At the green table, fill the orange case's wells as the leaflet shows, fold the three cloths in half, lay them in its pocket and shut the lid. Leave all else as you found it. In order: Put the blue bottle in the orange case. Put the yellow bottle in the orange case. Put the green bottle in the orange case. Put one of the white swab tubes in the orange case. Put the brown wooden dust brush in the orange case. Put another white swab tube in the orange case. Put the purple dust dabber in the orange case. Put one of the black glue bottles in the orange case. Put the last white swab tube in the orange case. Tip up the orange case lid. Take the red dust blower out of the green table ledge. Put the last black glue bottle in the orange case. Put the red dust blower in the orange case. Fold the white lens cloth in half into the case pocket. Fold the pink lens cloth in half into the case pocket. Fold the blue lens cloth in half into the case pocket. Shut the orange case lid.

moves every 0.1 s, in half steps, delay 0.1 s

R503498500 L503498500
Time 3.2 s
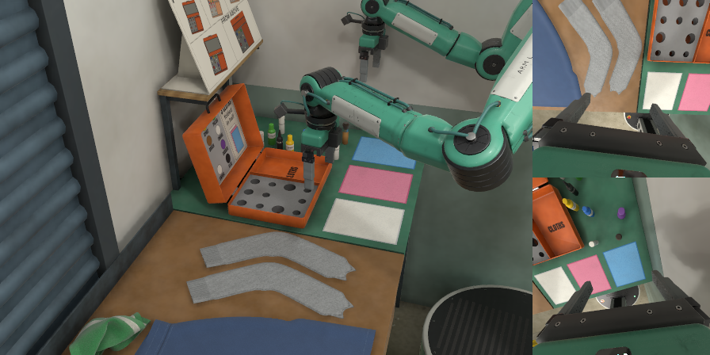C534 R576679664500600500546500589110e659658634 L527680527500600500545500589110e588625456

B501504502
B505515508
B510528514
B514541520
B517549525
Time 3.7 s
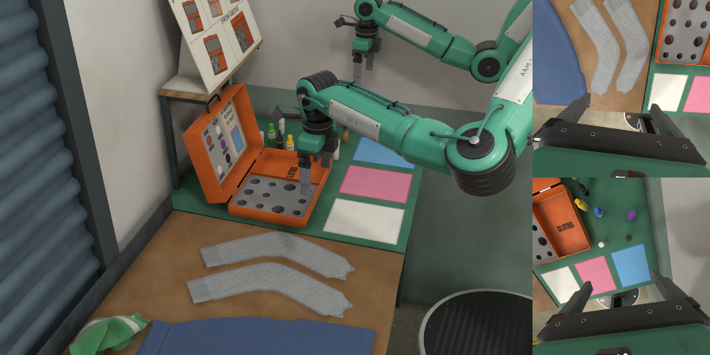C534 R568679656499600499543501590110e652658629 L522679517500600499542501591110e585625449

B519554528
L503498497 B518552527
B516548524
B513539521
B509527514
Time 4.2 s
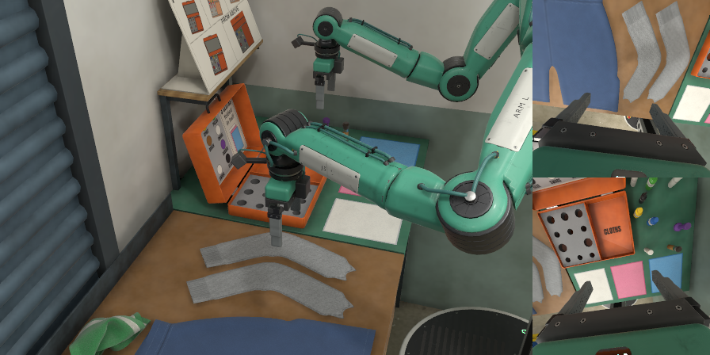C534 R537679620500600500534500594110e625658603 L505681477500600500533500594110e576625418

B504513507
hold
hold
hold
hold
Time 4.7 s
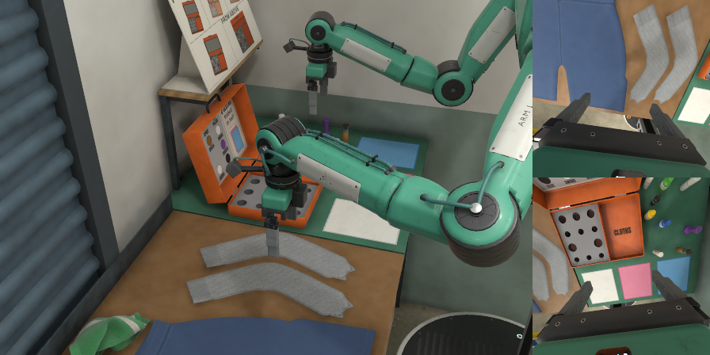C534 R534679615500600499532501595110e619658597 L505680472500600500531500595110e574625410

hold
hold
hold
hold
hold
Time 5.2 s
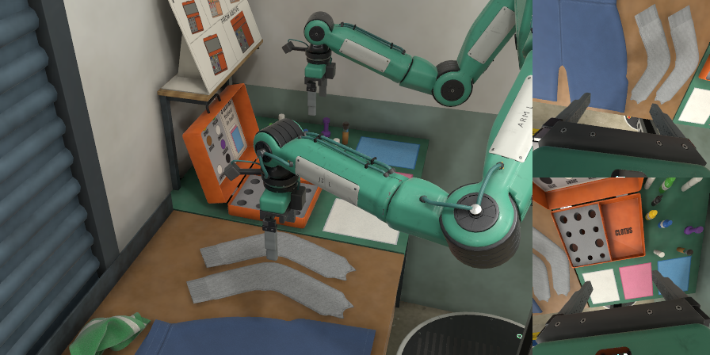C534 R533679614500600500532500595110e619658596 L504680471500600500531500595110e574625410

hold
R502502499 L502502499
R502512499e496512501 L502512499e498516504
R503526500e496528501 L503526500e497530503
R503538503e496538501 L503536503e497542503
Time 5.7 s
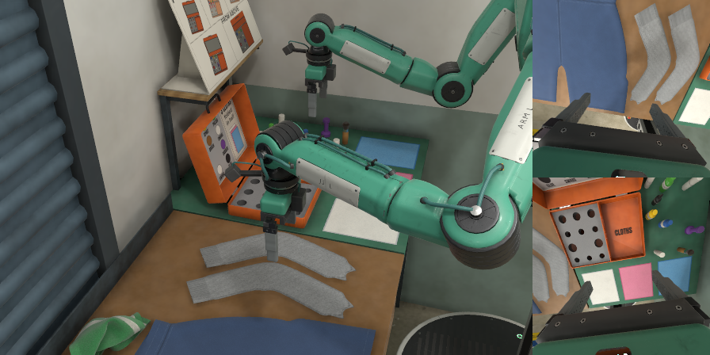C534 R533683614500600500532500595110e619661596 L504684471500600500531500595110e575629410

R503544503e497540500 L503542503e498546504
R503550500e500542500 L504550502e500548506
R503546500e498540501 L503544500e498544504
R504540502e497540503 L503538500e498542504
R504538502e496538501 L503536500e497542503
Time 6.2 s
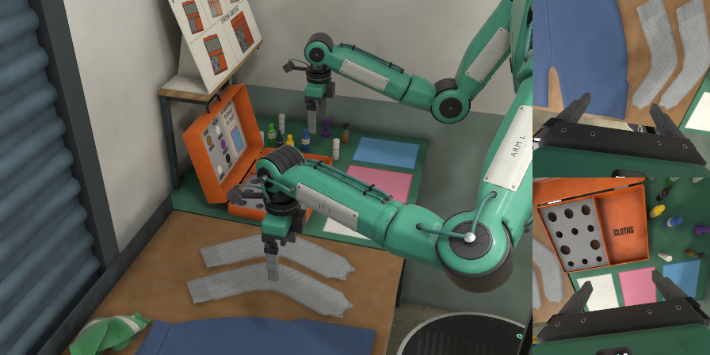C534 R533695614500600500532500595110e619670596 L504695471500600500531500595110e575638410

R503538500e496538501 L503538500e498542504
R501538502e496538501 L501538502e498542504
R501538502e496538501 L501538502e497542505
R503538500e497538500 L503538500e497542503
R503536500e497538500 L503536500e497540503
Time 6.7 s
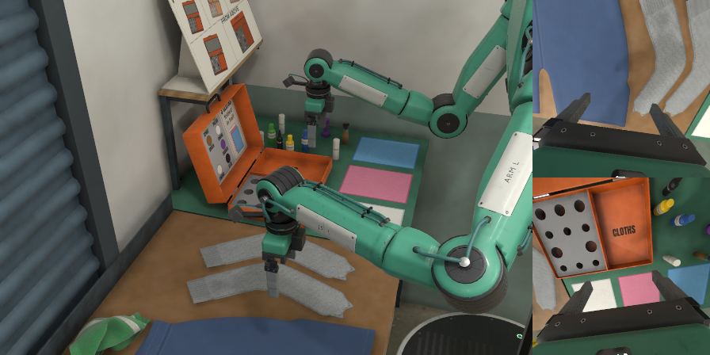C534 R533706614500600500532500595110e619681596 L504707471500600500531500595110e575650410

R504536502e496538501 L504536502e497540503
R504538502e496538501 L503536503e497542503
R501540502e496538501 L501538502e498544504
R501536502e496538501 L503534500e497542503
R503524500e493536501 L503524500e496536501
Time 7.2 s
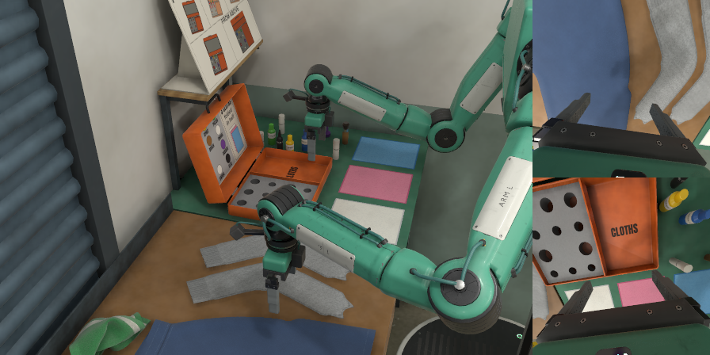C534 R533717614500600500532500595110e619693596 L504718471500600500531500595110e575661410

R503510500e493520501 L503510500e496522501
hold
hold
hold
hold
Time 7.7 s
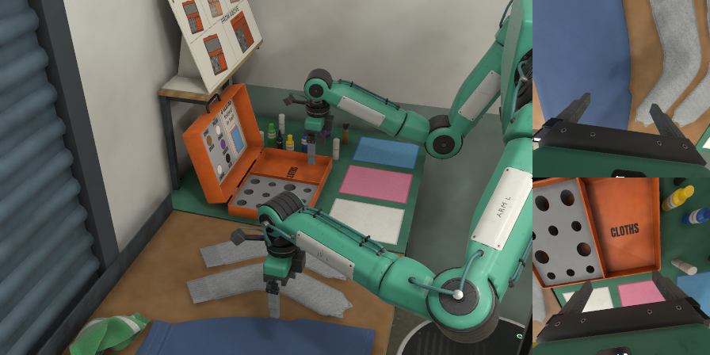C534 R533719614500600500532500595110e619698596 L504720471500600500531500595110e574665410

R503500503500500500494
R501500517501500504500
R501500536503500510488
R502502556504500515500
R504502570506500516489
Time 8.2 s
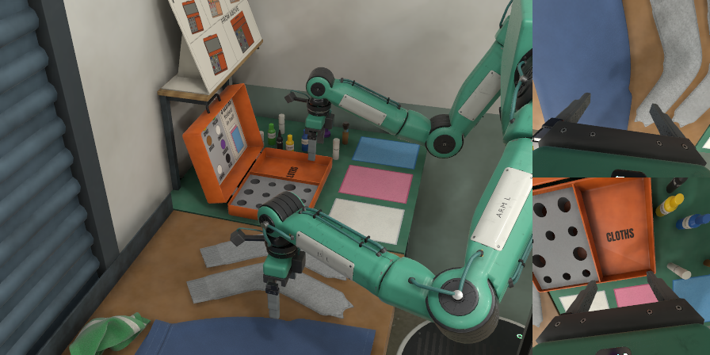C534 R533719619495600501532500595092e620698598 L504720471500600500531500595110e574665410

R502502577507500518500
R500502578508500519488
R502500577507500520500
R503500576507500520488
R503502576508500519500
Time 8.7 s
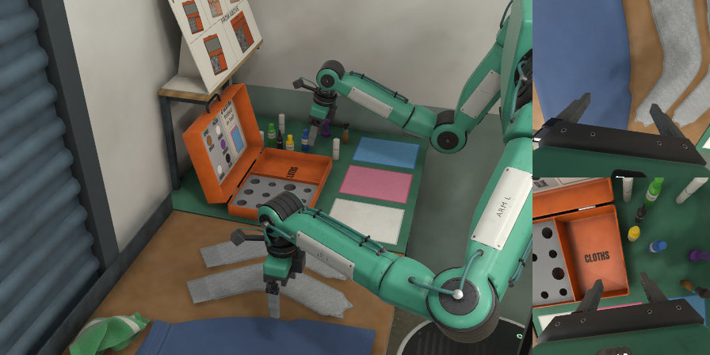C534 R532720640477597507532500595060e626700608 L504720471500600500531500595110e574665410

R501500575508500519491
R500500568507498518500
R502500558504500515496
R503500544505500512500
R502500530504500507500
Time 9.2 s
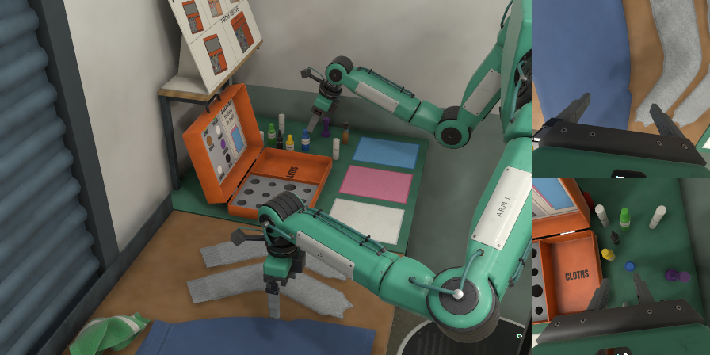C534 R531721658462592513532500595044e632701615 L504720471500600500531500595110e575665410

R503498516501500504500
hold
hold
hold
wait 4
R500508503
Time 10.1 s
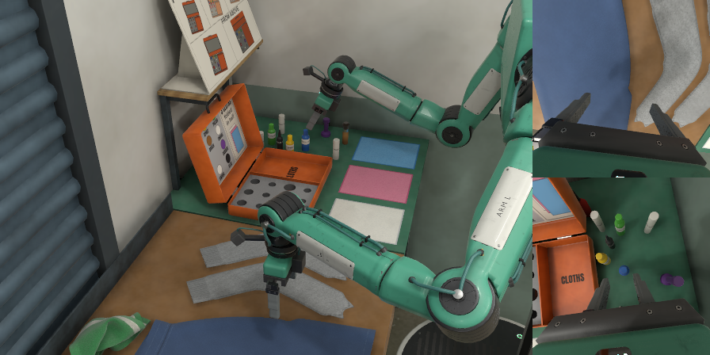C534 R532721661460591513532500595044e634701617 L504720471500600500531500595110e574665410

R498518504
R494530508
R491538508500500500497
R489540509
R489540509
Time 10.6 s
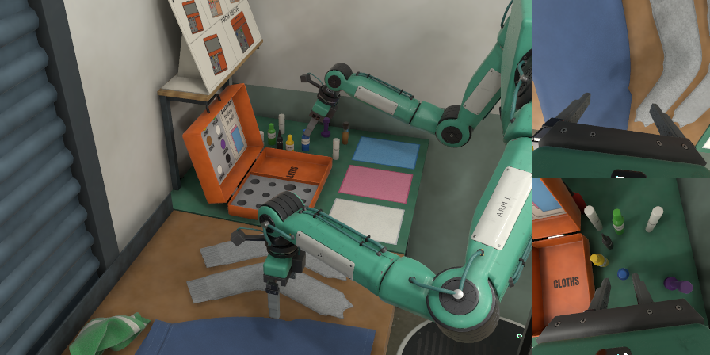C534 R529728662460591513532500595041e634701617 L504720471500600500531500595110e574665410

R492536509
R494530508
R497522505
R498516504
R500508503
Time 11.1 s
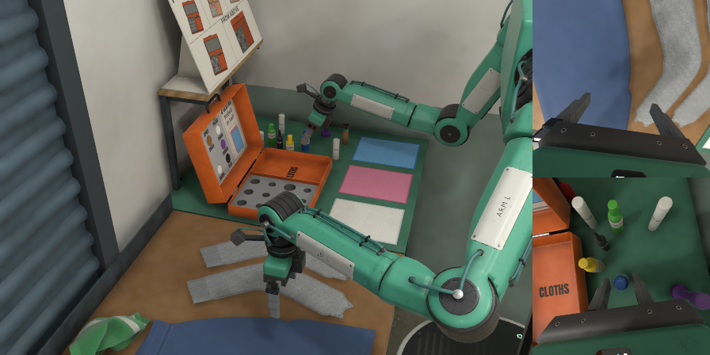C534 R527737664460591513532500595041e632701618 L504720471500600500531500595110e574665410

hold
hold
R503498500500500500495
hold
R503498500500500500495
hold
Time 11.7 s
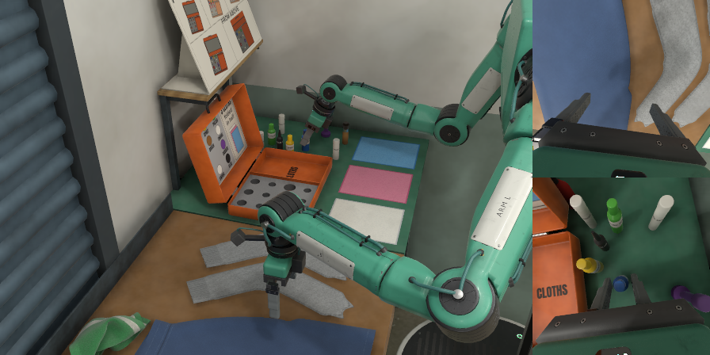C534 R527738664460591513532500595036e632701618 L504720471500600500531500595110e575665410

R503498500500500500495
hold
R500500500500500500495
hold
R503500500500500500495
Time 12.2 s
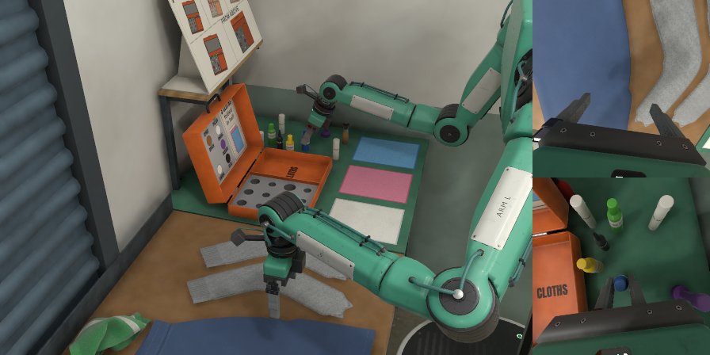C534 R526738664460591514532500595025e632700618 L504720471500600500531500595110e574665410

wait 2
R503500500500500500505
hold
R501498502
R501484502
R503464500
R504442499
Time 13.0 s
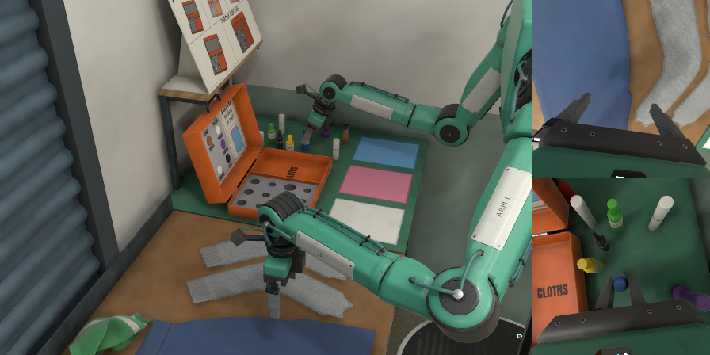C534 R526736664460591514532500595025e632700618 L504720471500600500531500595110e574665410

R506426498
R506424495
R503434487
R488454471
R475476455
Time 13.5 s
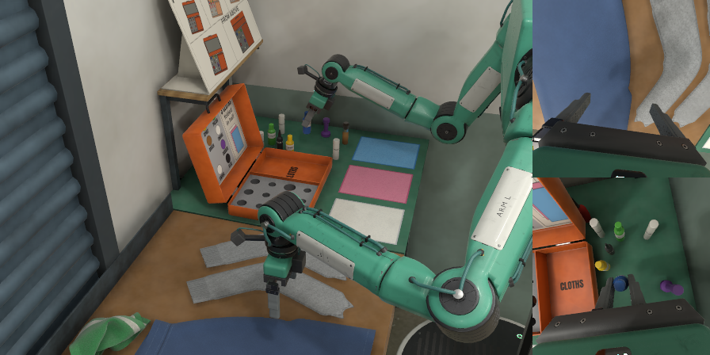C534 R527719663460591514532499595025e630699619 L504720471500600500531500595110e574665410

R466490445
R463498437498500501500e469496460
R460500434
R460500434
R462500436
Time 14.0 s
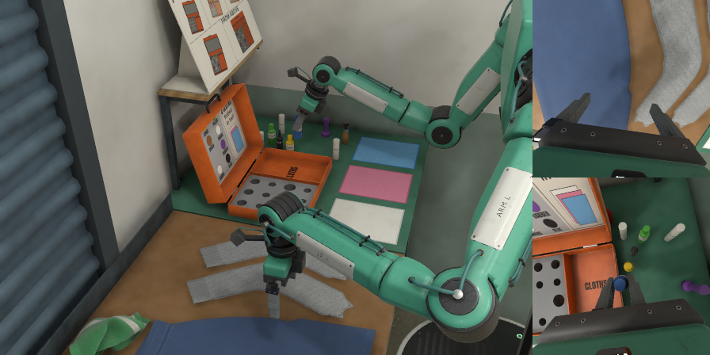C534 R518716647460591513532500595025e623698611 L504720471500600500531500595110e574665410

R462500436
R462502436
R462500436
R462500436
R462500436
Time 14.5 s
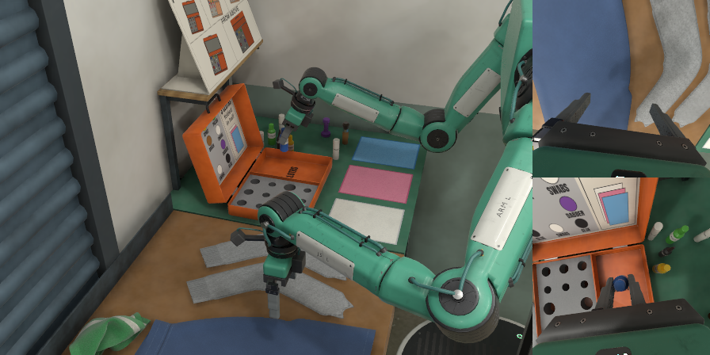C534 R507717629460591513532500595025e616696601 L504720471500600500531500595110e574665410

R462500436
R462498436
R462500436
R462500436e469478485
R462498436e469476497
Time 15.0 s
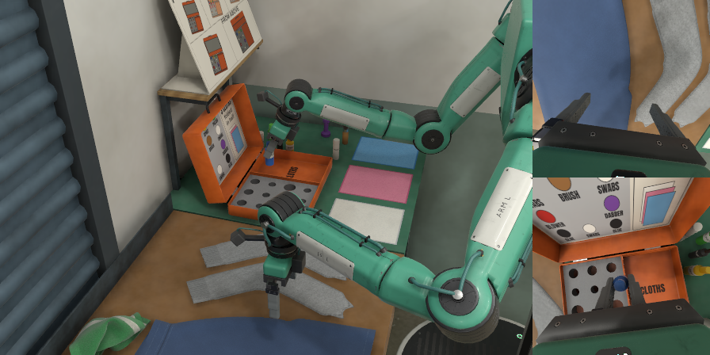C534 R495717608460591513532500595025e606690592 L504720471500600500531500595110e574665410

R463500437e466474494
R463500437e463470497
R463500437e462468498
R463510440e462466501
R465520446e463464497
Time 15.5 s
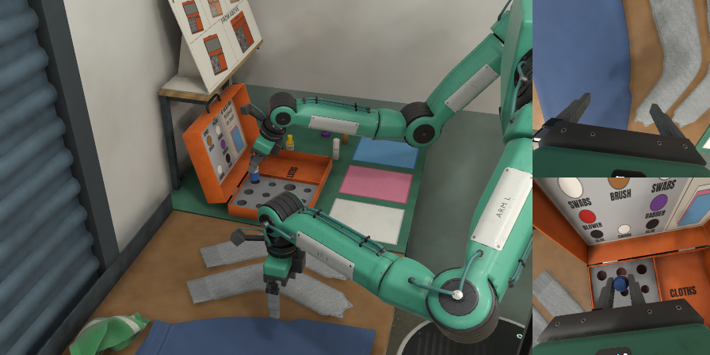C534 R485718592460591514532500595025e599684591 L504720471500600500531500595110e574665410

R474530459
R481536471
R491532484
R499524493
R503514500
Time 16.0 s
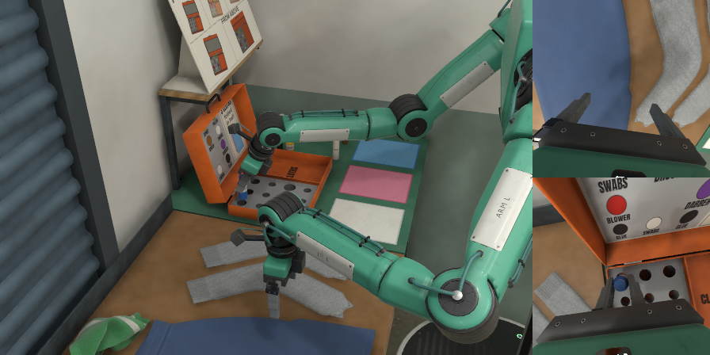C534 R478726581460591513532500595025e592677588 L504720471500600500531500595110e574665410

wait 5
R504496502
hold
hold
R503496503
R500498503
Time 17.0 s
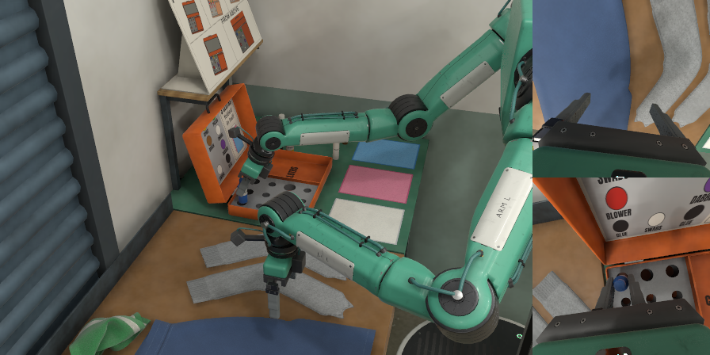C534 R478728581460591513532500595025e593678588 L504720471500600500531500595110e574665410

R498498504
R500500503
R501502502
R503504500
R503506500
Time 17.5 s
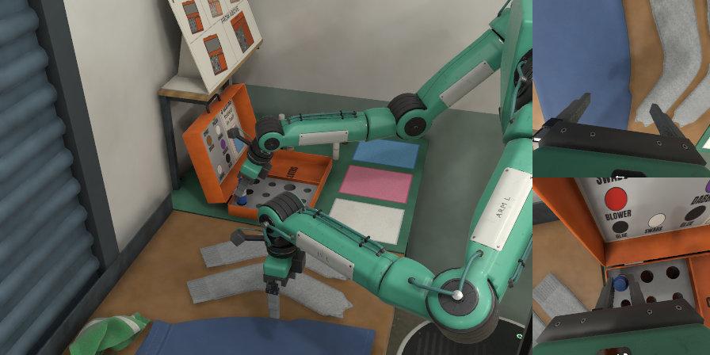C534 R477729582460591513532500595025e592677588 L504720471500600500531500595110e574665410

R504508502
R504508502
R504510502
R503508500
R503508500
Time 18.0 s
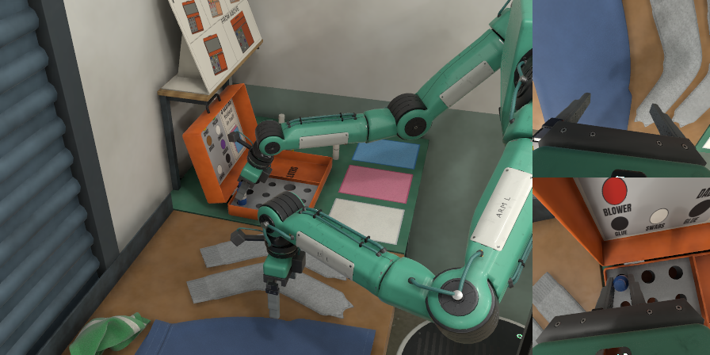C534 R477732582460591513532500595025e592677588 L504720471500600500531500595110e574665410

R503508500
R504508502
R504508502
R504506502
R503504500
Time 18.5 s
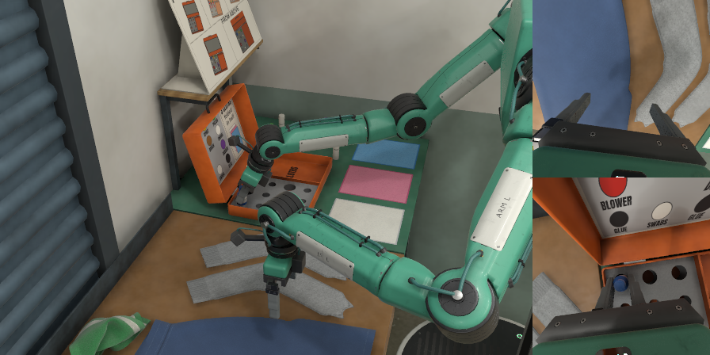C534 R477735582460591513532500595025e592677588 L504720471500600500531500595110e574665410

R503504500
R503506500
R503498500
hold
hold
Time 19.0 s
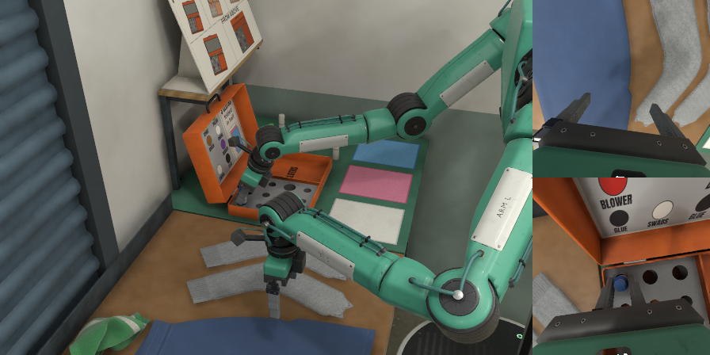C534 R477735582460591513532500595025e591676588 L504720471500600500531500595110e574665410

hold
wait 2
R504498502500500500511
hold
hold
R503496500
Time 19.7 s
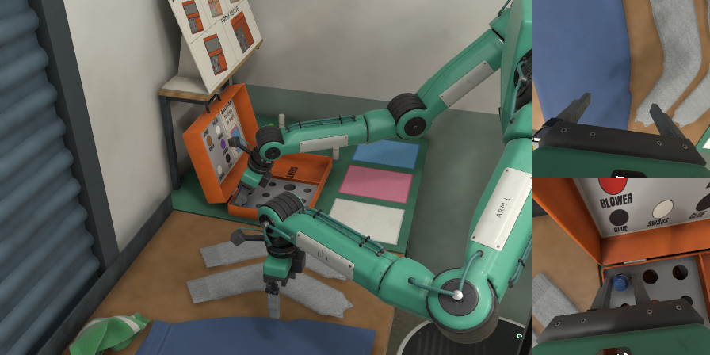C534 R477736581460591513532500595036e592677588 L504720471500600500531500595110e574665410

R503494500
R503486500
R503474500
R504460502
R505452503e499498514
R508454506e499500524
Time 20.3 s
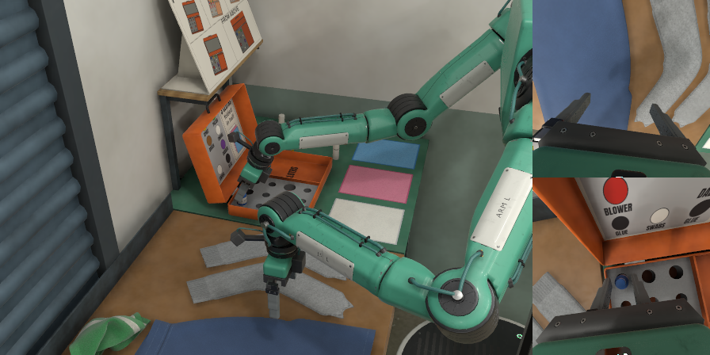C534 R477731581460591513532500595036e592677588 L504720471500600500531500595110e574665410

R508460506e500498518
R508470504
R508478504
hold
R504496502
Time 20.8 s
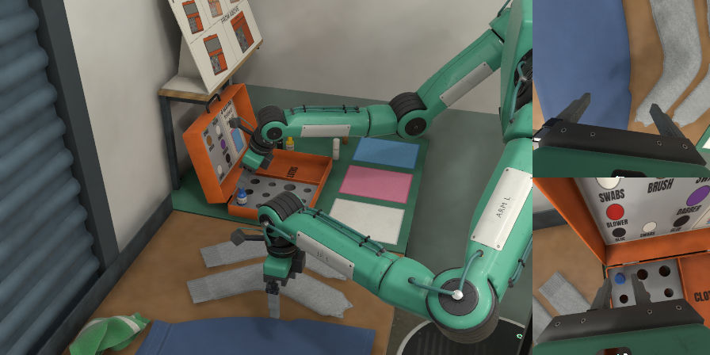C534 R479721582460591513532500595036e593678592 L504720471500600500531500595110e574665410

hold
hold
R510498512
R516498526
R522498539
R527496551
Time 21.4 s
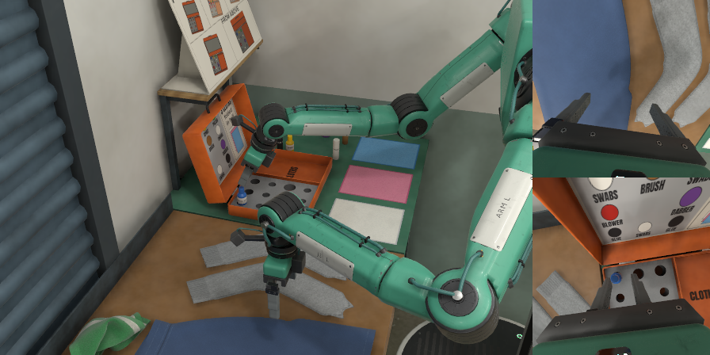C534 R480721585460591513532500595036e595680594 L504720471500600500531500595110e574665410

R536498564
R542500575
R543500579
R543498579
R543498579
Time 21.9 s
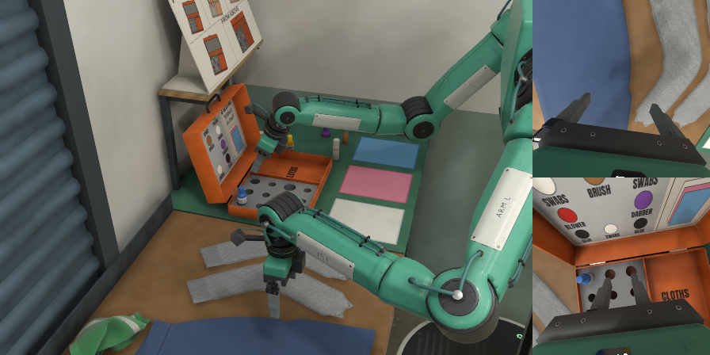C534 R489721603460591513532500595036e603687604 L504720471500600500531500595110e574665410

R543498579
R543500579
R543500582
R543500579
R543498579
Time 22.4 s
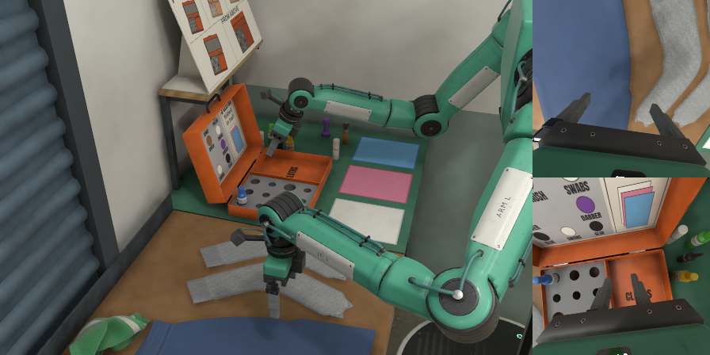C534 R500721625460591513532500595036e614692616 L504720471500600500531500595110e575665410

R544498578
R543500579
R542502577e533498545
R538508573
R525526558
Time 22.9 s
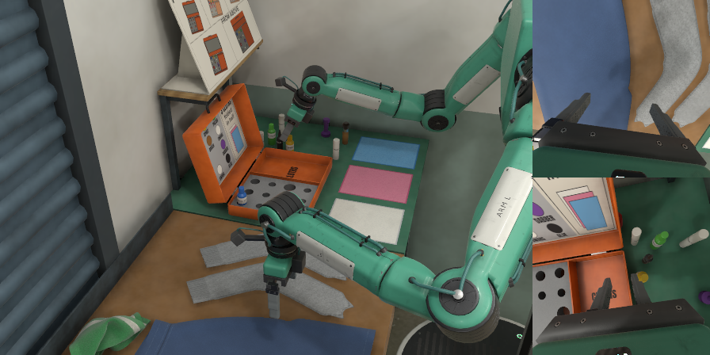C534 R511722647460591513532500595036e623693628 L504720471500600500531500595110e575665410

R512542537
R506536516
R502522506
R500520500
R500524500
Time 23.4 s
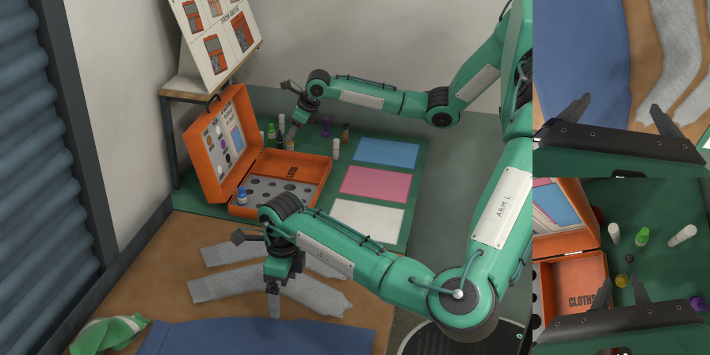C534 R514731656460591513532500595036e627694631 L504720471500600500531500595110e575665410

R500526500
R501522502
R501516502
R501508502
R501502502
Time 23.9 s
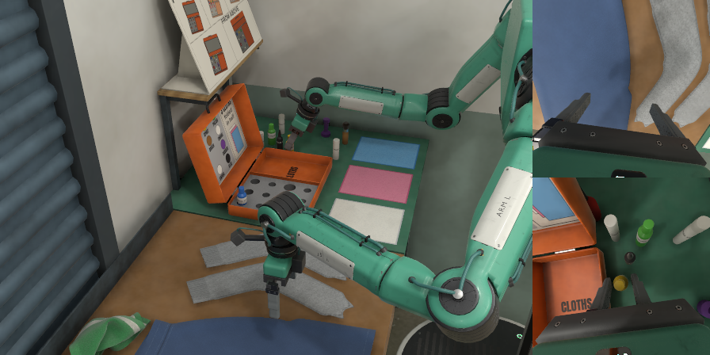C534 R513737656460591513532500595036e627694630 L504720471500600500531500595110e575665410

hold
hold
R503498500501500502495
hold
R503498500500500500495
hold
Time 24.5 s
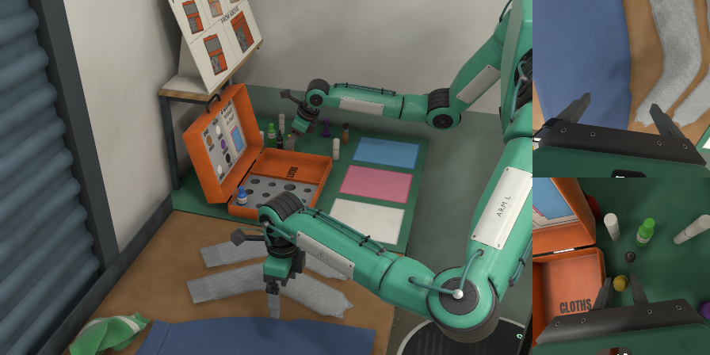C534 R513737656460590514532500595031e627694630 L504720471500600500531500595110e575665410

R501498502500500500495
hold
R503500500498500501495
hold
R503500500500500500500
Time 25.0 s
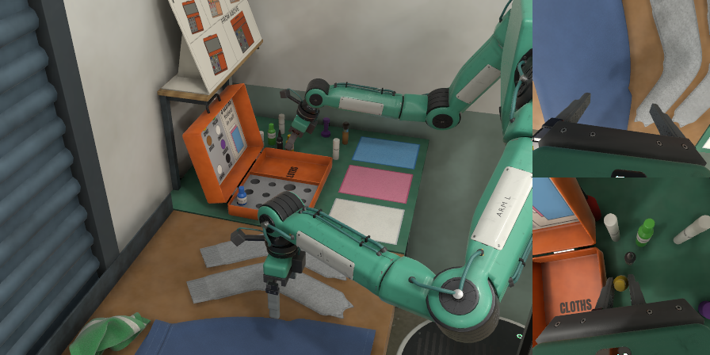C534 R513737656460590513532500595025e627694630 L504720471500600500531500595110e575665410

hold
hold
R503480500
R504458499
R506434498
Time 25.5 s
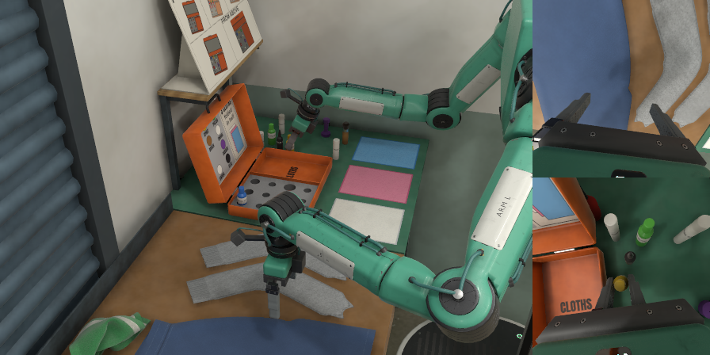C534 R513736656460591513532500595025e627694630 L504720471500600500531500595110e575665410

R506424492
R496434477
R485456458
R471476438
R461490428
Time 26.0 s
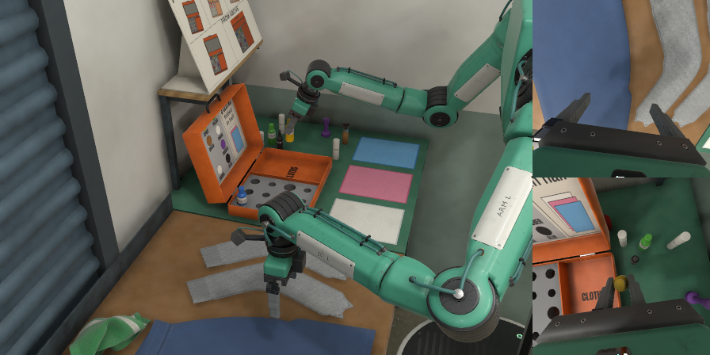C534 R512719649460591513532500595025e623693629 L504720471500600500531500595110e575665410

R458496423
R458498423
R460496424
R460496424
R460494424
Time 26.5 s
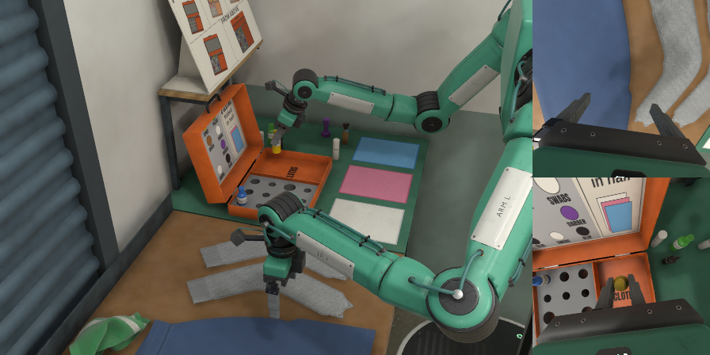C534 R501718629460591514532500595025e614691619 L504720471500600500531500595110e575665410

R458494423
R460496424500500500500
R461498426
R461504428
R462512433
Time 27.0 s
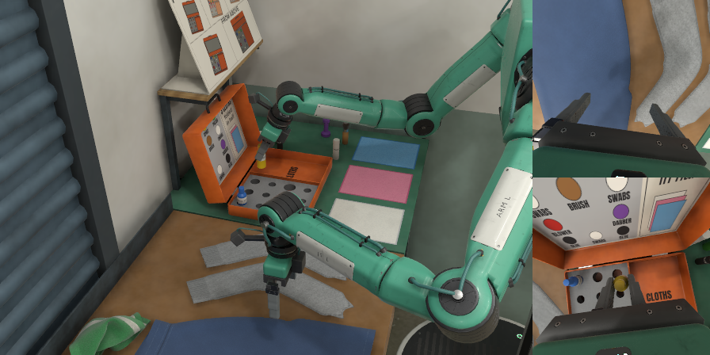C534 R490718608460591514532500595025e603687607 L504720471500600500531500595110e575665410

R469526448
R479538463
R489536481
R496526493
R502514499
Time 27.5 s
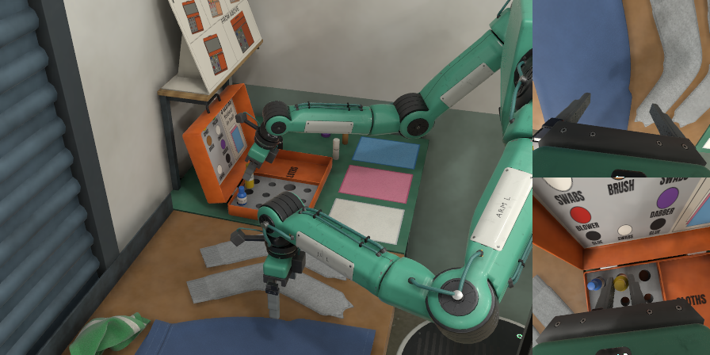C534 R482726595460591514532500595025e597682599 L504720471500600500531500595110e575665410

hold
hold
hold
R501498502
R498498501
R498502501
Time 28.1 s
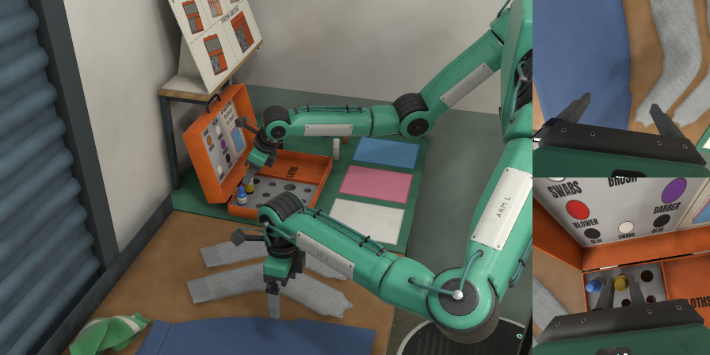C534 R481728595460591514532500595025e597682598 L504720471500600500531500595110e575665410

R501506502
R503508500
R503508500
R503508500
R504508502
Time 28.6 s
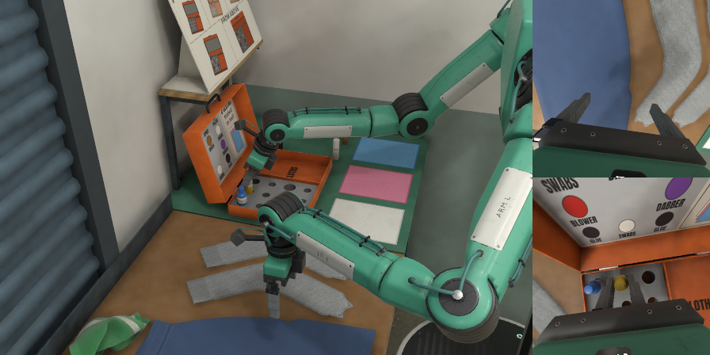C534 R481730594460591514532500595025e596681598 L504720471500600500531500595110e575665410

R504510502
R503510503
R501508502
R503508500
R503508500
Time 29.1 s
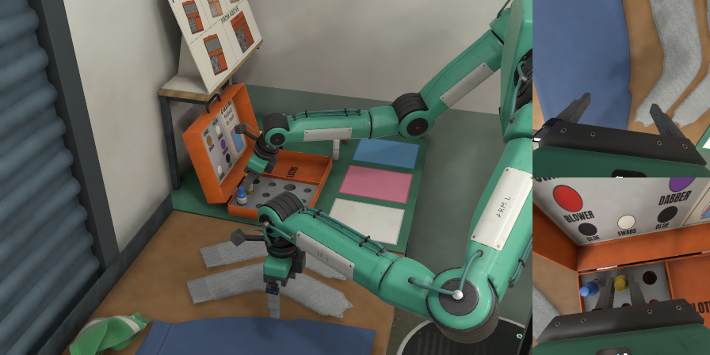C534 R481733595460591513532500595025e596681598 L504720471500600500531500595110e575665410

R503508500
R503508500
R504508502
R503498500
R504498502
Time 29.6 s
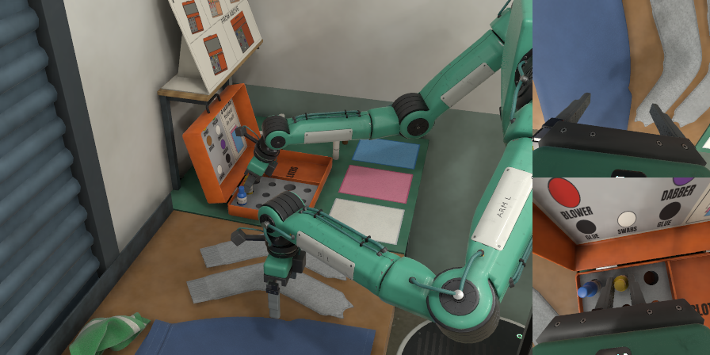C534 R481735594459590514532500595025e596681597 L504720471500600500531500595110e575665410

hold
hold
hold
hold
R501498502500500500511
hold
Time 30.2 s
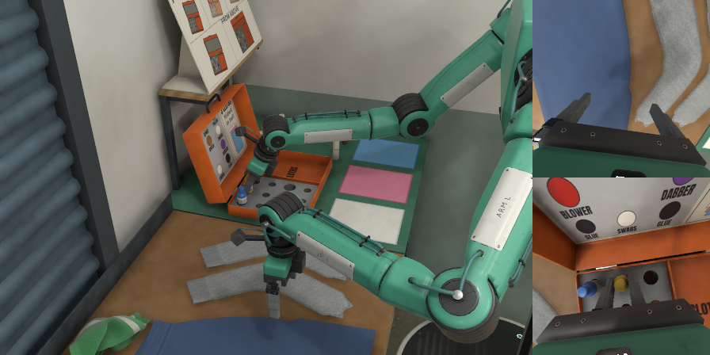C534 R481735594460591513532500595026e596681598 L504720471500600500531500595110e575665410

hold
hold
R504496502
R504486502
R504476502
R504462502
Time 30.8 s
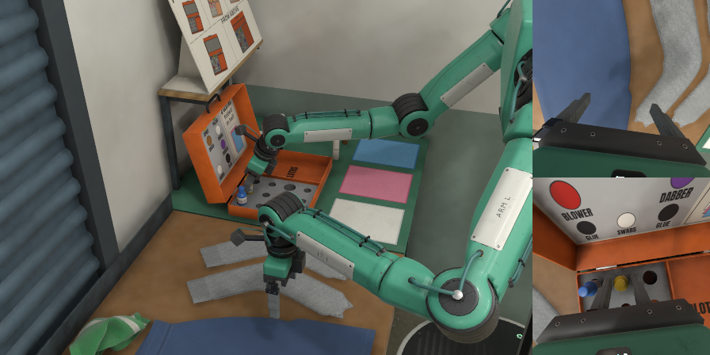C534 R481733595460591514532500595036e596682598 L504720471500600500531500595110e575665410

R504454502
R507454502
R509458505
R509468505
R508478504
